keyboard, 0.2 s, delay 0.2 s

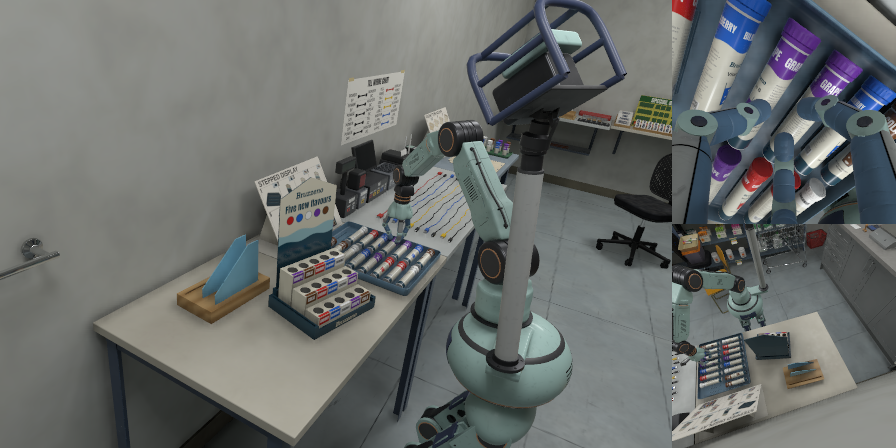R 313 789 1656, 2 100 0, 88 -1 -48, 26, tips 0 -21 146, 19 10 147, -19 11 147. Base. Camera 853, 4 41 91, 99 -11 0

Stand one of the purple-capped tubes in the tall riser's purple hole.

> r1 x1
